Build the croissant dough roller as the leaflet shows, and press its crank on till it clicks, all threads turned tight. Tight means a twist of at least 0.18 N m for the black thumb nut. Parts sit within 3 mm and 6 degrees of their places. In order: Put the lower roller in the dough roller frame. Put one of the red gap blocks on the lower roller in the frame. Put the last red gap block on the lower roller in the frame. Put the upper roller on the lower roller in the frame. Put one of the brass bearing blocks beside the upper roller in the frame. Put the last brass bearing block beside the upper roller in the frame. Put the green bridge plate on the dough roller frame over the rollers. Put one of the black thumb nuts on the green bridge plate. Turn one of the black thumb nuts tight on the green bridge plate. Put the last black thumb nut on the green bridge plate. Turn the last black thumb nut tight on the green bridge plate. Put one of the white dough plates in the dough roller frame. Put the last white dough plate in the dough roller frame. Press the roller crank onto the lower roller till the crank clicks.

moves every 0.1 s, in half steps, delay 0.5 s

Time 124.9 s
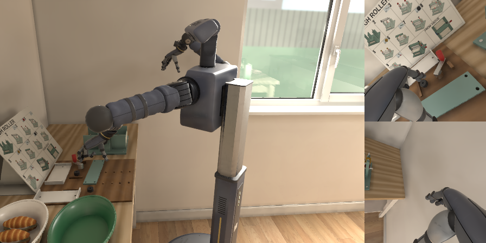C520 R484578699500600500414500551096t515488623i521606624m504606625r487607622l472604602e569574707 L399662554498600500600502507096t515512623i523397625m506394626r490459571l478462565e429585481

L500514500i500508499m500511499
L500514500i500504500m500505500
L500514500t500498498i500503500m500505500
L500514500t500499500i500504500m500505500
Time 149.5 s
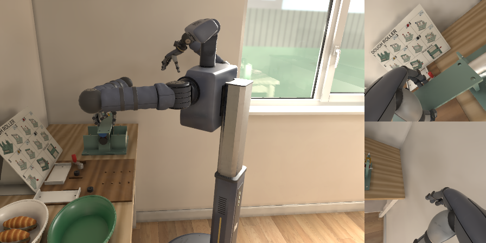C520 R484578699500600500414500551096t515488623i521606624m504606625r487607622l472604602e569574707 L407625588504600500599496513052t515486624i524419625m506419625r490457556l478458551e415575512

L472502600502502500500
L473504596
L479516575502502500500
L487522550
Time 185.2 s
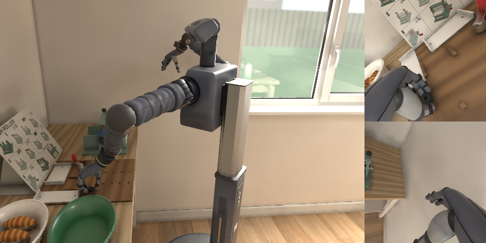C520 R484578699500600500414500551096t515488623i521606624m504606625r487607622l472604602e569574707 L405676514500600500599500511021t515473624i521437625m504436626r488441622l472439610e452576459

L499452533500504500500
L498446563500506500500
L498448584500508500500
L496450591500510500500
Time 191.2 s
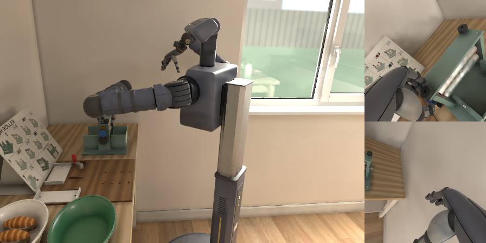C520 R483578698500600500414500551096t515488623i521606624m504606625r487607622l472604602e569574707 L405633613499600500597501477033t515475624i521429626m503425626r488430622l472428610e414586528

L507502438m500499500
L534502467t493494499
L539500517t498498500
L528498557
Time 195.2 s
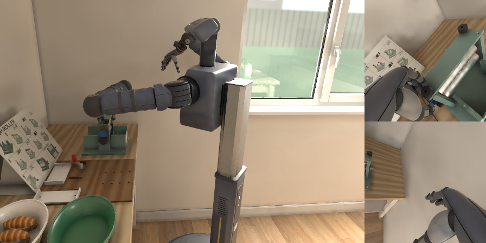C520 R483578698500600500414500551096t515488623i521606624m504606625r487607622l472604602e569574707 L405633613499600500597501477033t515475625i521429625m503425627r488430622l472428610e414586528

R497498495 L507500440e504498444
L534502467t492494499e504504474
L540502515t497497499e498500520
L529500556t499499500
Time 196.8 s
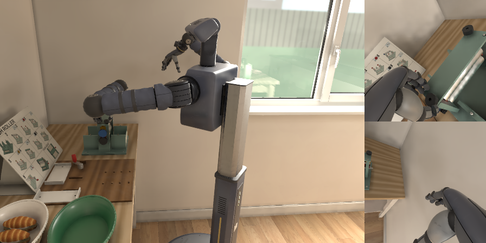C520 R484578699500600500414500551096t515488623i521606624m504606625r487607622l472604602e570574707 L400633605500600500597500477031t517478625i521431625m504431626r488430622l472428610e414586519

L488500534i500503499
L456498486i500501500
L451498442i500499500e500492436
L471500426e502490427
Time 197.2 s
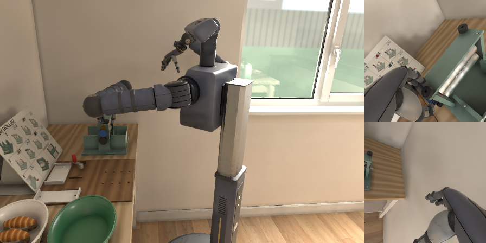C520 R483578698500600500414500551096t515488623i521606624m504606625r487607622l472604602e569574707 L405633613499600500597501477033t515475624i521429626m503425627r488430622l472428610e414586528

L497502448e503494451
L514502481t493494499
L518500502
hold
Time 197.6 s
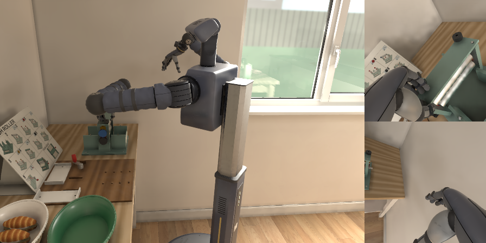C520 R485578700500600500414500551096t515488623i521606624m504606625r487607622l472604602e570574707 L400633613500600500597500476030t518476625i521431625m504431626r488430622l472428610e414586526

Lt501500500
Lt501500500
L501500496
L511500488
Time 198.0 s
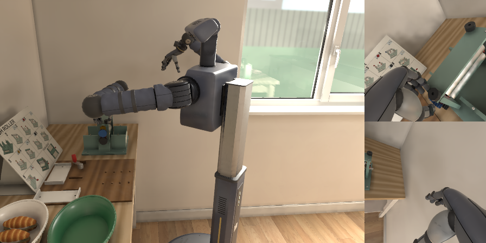C520 R484578699500600500414500551096t515488623i521606624m504606625r487607622l472604602e569574707 L401633606500600500597500476030t515476624i521431625m504431626r488430622l472428610e414585520

L520500486
L521500517
L521500552i500501500
L522500575i500504500
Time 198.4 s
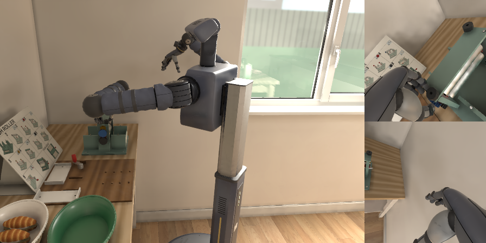C520 R484578699500600500414500551096t515488623i521606624m504606625r487607622l472604602e569574707 L401633606500600500597500476029t515475624i521431625m504431626r488430622l472428610e414585520

L518500574i500508499e499498569
L488500536i500503500
L458498487i501500500m500502499
L451498442i500499500
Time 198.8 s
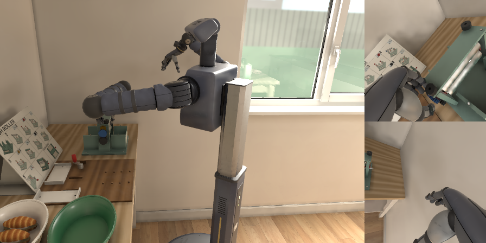C520 R484578698500600500414500551096t515488623i521606624m504606625r487607622l472604602e569574707 L404633609499600500597501477033t515475624i521424626m504430626r488430622l472428610e414586524

L472500424
L507502438
L534502467t492494499m500499500
L539500517t498498500e498500520
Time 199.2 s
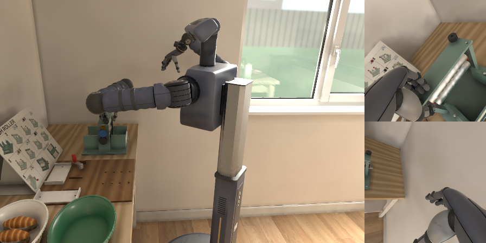C520 R484578700500600500414500551096t515488623i521606624m504606625r487607622l472604602e570574707 L403633618499600499597500476029t515475624i521432625m504431626r488430622l472428610e414586532

L529500556e495498560
L524500577i501502500e496500575
L519500578i501508499
L489500541i501504500m502506499
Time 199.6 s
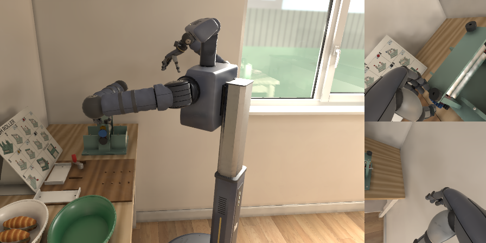C520 R484578698500600500414500551096t515488623i521606624m504606625r487607622l472604602e570574707 L402633604499600500597501476030t515476624i521431625m504431625r488430622l472428610e415586518

L459498493i500501500
L453498444i500499500m500501500
L469500426502498498500
L496500452500484500500e501496469
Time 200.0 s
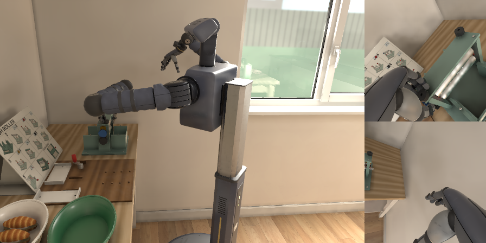C520 R483578698500600500414500551096t515488623i521606624m504606625r487607622l472604602e569574707 L405633616499600499597500477031t515476624i521431625m504428625r486427622l472428610e414586531

L514502483498468502500e498496520
R497500497 L516502500498464500500t484498500e499504543
L512500511500464500500t492497499
R500500500 L506500511500464500500t498499499
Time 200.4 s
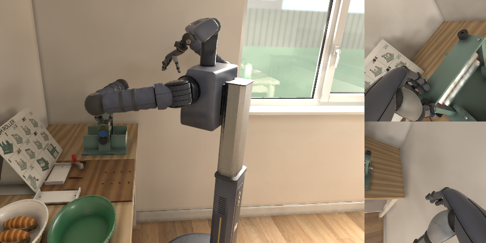C520 R485578699500600500414500551096t515488623i521606624m504606625r487607622l472604602e570574707 L399633610500600501597500476031t528477625i521431625m504431625r488430622l472428610e414586523

L505500507500466500500t501500500
L503498503500480500500
L502500500
R500498498 L500500500
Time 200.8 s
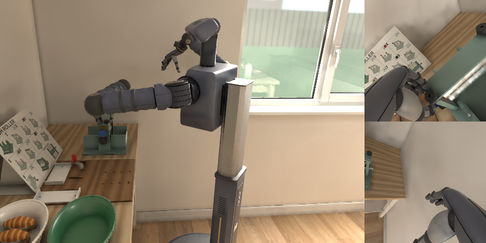C520 R484578699500600500414500551096t515488623i521606624m504606625r487607622l472604602e569574707 L402633608500600500600500502030t514476624i521431625m504431625r488430622l472428610e414587529

Lt501496500i500504500m500504500r500504500l501504500
L498500498t501495500i500505500r500505500l501505500
Lt500495500i500505500m500505500r500505500l500505500
Lt500498500i500505500m500505500r500505500l500506500
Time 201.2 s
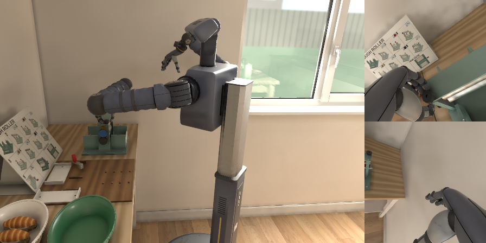C520 R484578699500600500414500551096t515488623i521606624m504606625r487607622l472604602e569574707 L402633610500600500598500518030t514476624i521431625m504431625r488430622l472428610e414588534

Lt500501500i501500500m500505500r500505500l500506500
L500500500m500505500r500505500l500506499
Lt500497499i500503499m499500500r500505500
Lt501484496i499510498m500503499l500502500
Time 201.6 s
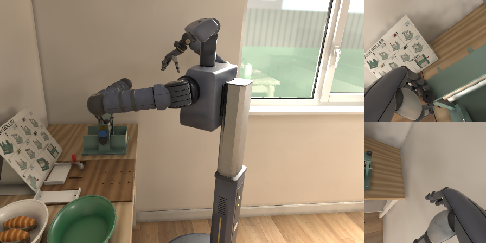C520 R484578699500600500414500551096t515488623i521606624m504606625r487607622l472604602e569574707 L402633609500600500598500518023t515473625i521434625m504434625r488434622l473432610e414588534

Lt502476492i499514496m500505497
L502500500500498500500t503474491i499515495m501507497
Lt504474490i499516494m501508496
hold
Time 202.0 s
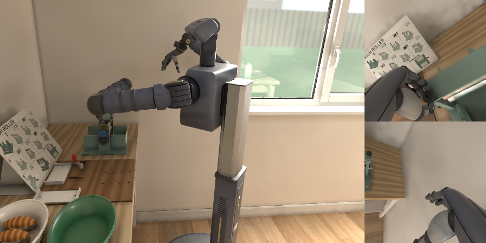C520 R484578699500600500414500551096t515488623i521606624m504606625r487607622l472604602e569574707 L402633609500600500598500518021t515473625i522435625m504439626r488441622l472440609e414588534

hold
Lt504474490i499517494
L500500500500502500500t505470488i499519493m500509496
L498500500500510500500
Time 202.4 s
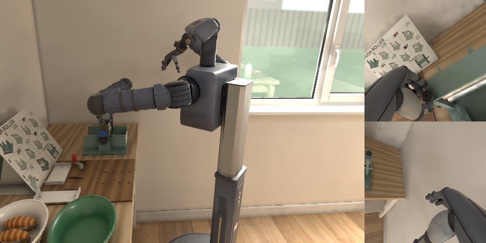C520 R484578699500600500414500551096t515488623i521606624m504606625r487607622l472604602e569574707 L402633610500600500598500518017t514470624i521436625m504439625r488443622l472440609e414588534

L498500500500522500500t505469487
L498500500500544500500t505467485i498521492m501509496
L498500502500564500500t504465484i498522491m501510496e498486442
L498500502500574500500i499523491m501509496
L498500502500576500500t500465484m500507497
L499500504500576498500t497466484
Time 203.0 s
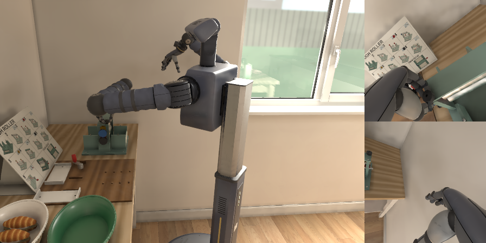C520 R484578699500600500414500551096t515488623i521606624m504606625r487607622l472604602e569574707 L402633609500600500599500510016t515469624i522436625m504439625r488443622l472440609e414588532

L501500506500576498500e508488446
L501500506500578500500t493467484i500525490m501504498
L503500507502578500500
L503498507502576498500
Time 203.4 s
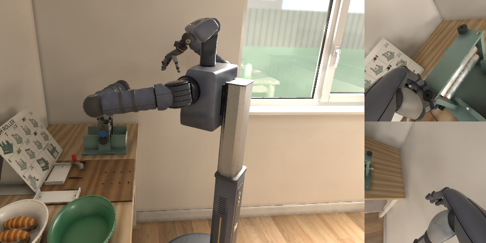C520 R484578698500600500414500551096t515488623i521606624m504606625r487607622l472604602e570574707 L402633609500600499594500467014t522468624i520435626m504442624r488443622l472440609e414586522

L504498509500572498500t488468485i503527489
L505498507500546498500
L507498508502518498500t485468485m500502499
Lt484468484i491521492
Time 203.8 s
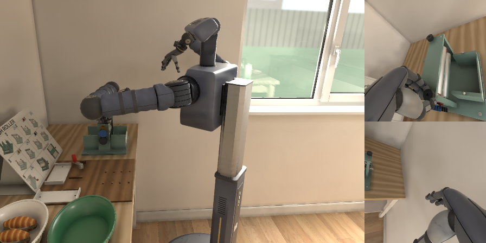C520 R484578698500600500414500551096t515488623i521606624m504606625r487607622l472604602e570574707 L401633609499600499556500417012t525467623i517434626m504444624r488443622l472440609e416583508

Lt495467484i488517494m501503498
hold
L502498509t495470485i494524491
hold
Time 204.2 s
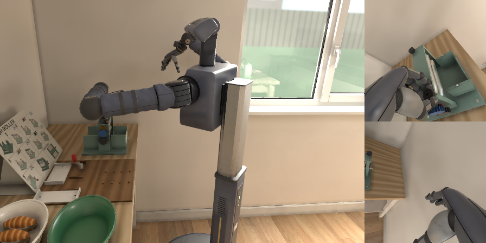C520 R484578699500600500414500551096t515488623i521606624m504606625r487607622l472604602e570574707 L401633609500600500526500404009t526466623i532439625m503445623r488443622l472440609e417583506

hold
L502500502500500500500t492470485i498526490m502503498
hold
hold
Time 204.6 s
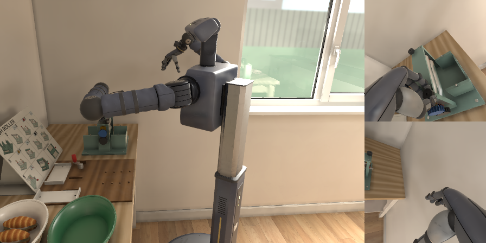C520 R484578698500600500414500551096t515488623i521606624m504606625r487607622l472604602e570574707 L401633609499600500525501403010t527464623i522433626m503444623r488443622l472440609e417583506

hold
L500500500500500500500t491471485i499526490
hold
L500500502t490471485
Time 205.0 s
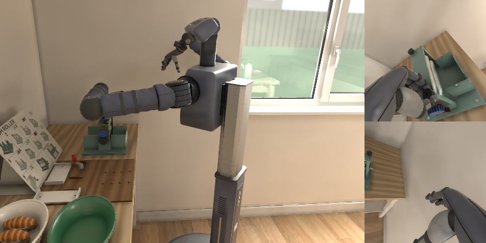C520 R484578699500600500414500551096t515488623i521606624m504606625r487607622l472604602e570574707 L401633609499600501525501403010t526464623i521433626m503444623r488443622l472440609e417583506

Li497525490
L500500500500500500500
Lt489471486i496524491
hold
hold
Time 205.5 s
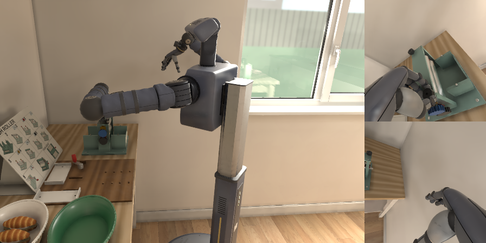C520 R484578699500600500414500551096t515488623i521606624m504606625r487607622l472604602e570574707 L401633609498600501525501403010t527464622i524433626m503443623r488443622l472440609e417583505

Lt488472486i496523492
L500500502t495484494i498513496m501502499
L503498507497502495500t499498500i500501500m500501500
L504496511t500501500i500499500m500498500r500498500l500498500
Lt499502500i500497500m500497500r500497500l500497500
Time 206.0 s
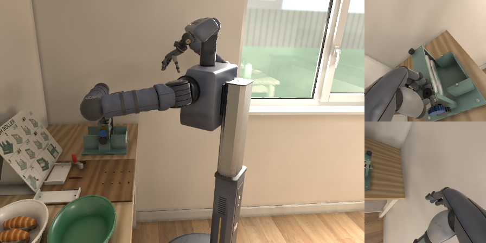C520 R484578699500600500414500551096t515488623i521606624m504606625r487607622l472604602e570574707 L401633608498600501525502403010t526464622i525433626m503443623r488443622l472440609e417583505

Lt499502499i500496499m500494500r500495500l500496500
Lt496506500i499494500m500490501r500490500l500491500
Lt491508501i498499500m500488502r500490500l500491500
Lt488507501i497502500m501491502
Lt492503501m501497501
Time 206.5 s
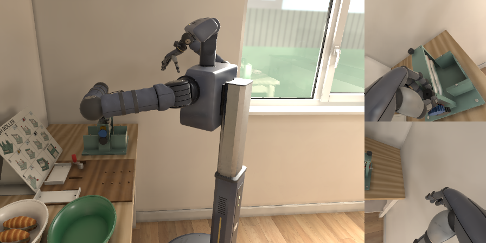C520 R484578699500600500414500551096t515488623i521606624m504606625r487607622l472604602e570574707 L401633609500600500525500403015t528467623i525431626m503443623r488441622l472439609e417583507

Li498502499
hold
hold
L500500500500482500500t499500500
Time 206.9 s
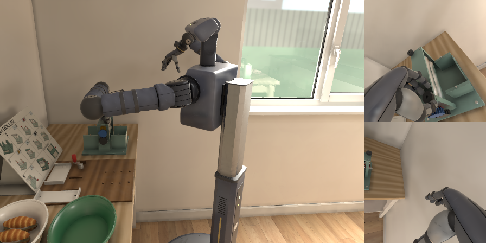C520 R484578699500600500414500551096t515488623i521606624m504606625r487607622l472604602e570574707 L402633610500600500525500403029t521474624i524428626m503432625r488431622l472430609e416583507

L500502498500448500500e501514506
L500502498500422500500
L500500498500410500500
R500500500 L502498500500404500500
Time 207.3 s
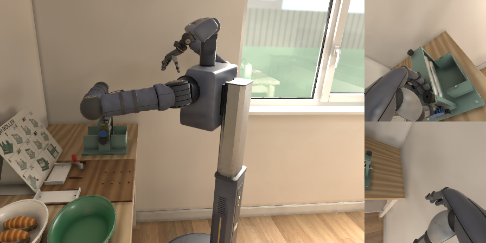C520 R484578699500600500414500551096t515488623i521606624m504606625r487607622l472604602e570574707 L402633610500600500525500403030t516476624i521431625m504430625r488430622l472429609e416583507

L502498502500400500500e488508571
L502500502500400502500
L502500500498400502500
L502500500498410500500e499506586
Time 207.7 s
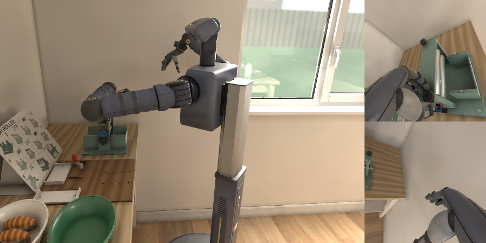C520 R484578699500600500414500551096t515488623i521606624m504606625r487607622l472604602e570574707 L402633609500600500569499428030t515476624i521431625m504430625r488430622l472429609e416586510

L502500500498446502500
L502500498498482502500
hold
hold
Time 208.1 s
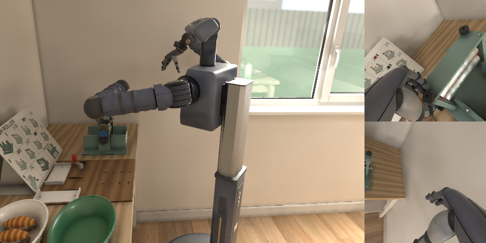C520 R484578699500600500414500551096t515488623i521606624m504606625r487607622l472604602e570574707 L402633609500600500600500494030t515476624i521431625m504430625r488430622l472429609e414589527

Lt500495500i500504500m500505500r500505500l500505500
hold
Lt500495500i500504500m500505500r500505500l500505500
Lt500496500i500504500m500505500r500505500l500506500
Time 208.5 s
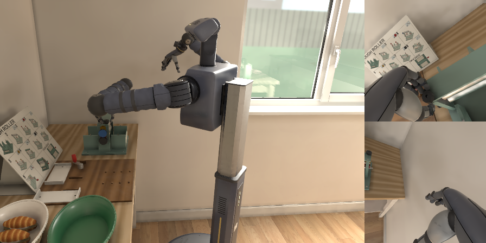C520 R484578699500600500414500551096t515488623i521606624m504606625r487607622l472604602e570574707 L402633609500600500598500518030t515476624i521431625m504430625r488430622l472429609e415589534

Lt500501500i500499500m500505500r500505500l500506500
Li500499500m500505500r500506500l500506500
Lm500505500r500506500l500506500
Lt501490498i500505499m500502499r500502500l500501500
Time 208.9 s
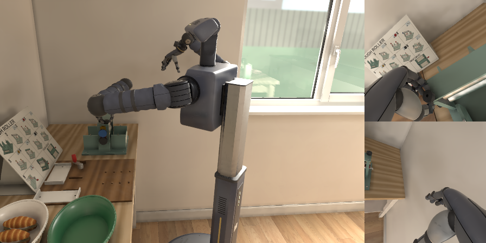C520 R484578699500600500414500551096t515488623i521606624m504606625r487607622l472604602e570574707 L402633609500600500598500518022t515472624i521434625m504435625r488435622l472433609e415589534

Lt502481495i499510498m500503498
Lt502481494i499510497m500504497
Lt502479493i499511497m500506497
Lt503476491i500514495m501507496
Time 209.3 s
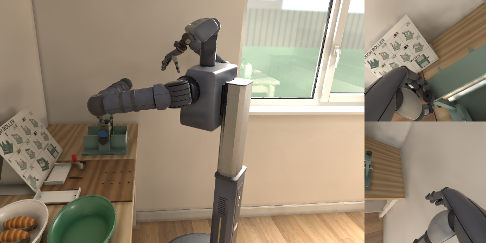C520 R484578699500600500414500551096t515488623i521606624m504606625r487607622l472604602e570574707 L402633609500600500598500518021t515473624i521433625m504440626r488442622l472441610e415589534

L498498500t503475490i500515495m501508496
Lt503474490i499516495r500501500l500501500
L498498500500502500500t504472489i499516495m500509497
L498498500500510500500t504469487i499518494
L498498500500524500500t505465484i499520493m501511496
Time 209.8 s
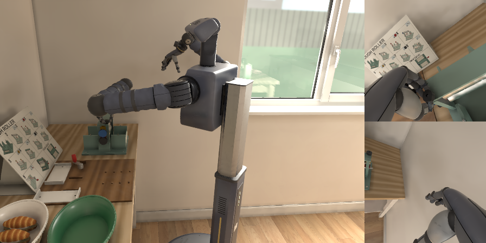C520 R484578699500600500414500551096t515488623i521606624m504606625r487607622l472604602e570574707 L402633609500600499598500518016t515469624i522435625m504440625r488442622l472440610e415589534

L498500502500548500500t505464483i499521492e496484454
L496500501500568498500m501510495
L497500503502578498500t502464483i499522492
L497500505502582500500t498464482i499523491m500507496
R499502504 L498498508500582500500t494464483m500504498
L500498508500574500500e507486450
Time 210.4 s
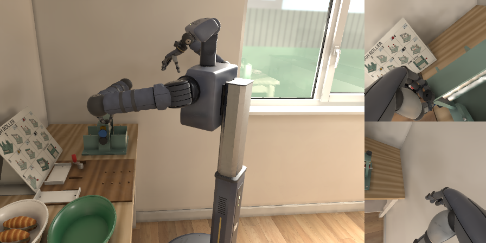C520 R484578699500600500414500551096t515488623i521606624m504606625r487607622l472604602e570574707 L402633609500600499600500505015t516468624i521435625m504441625r488443622l472441610e414587529

R501502504 L500498508502546500500t489466483i498525490m501501500
Lt486467484
Lt484468483m501499500
Lt483468483i501527489
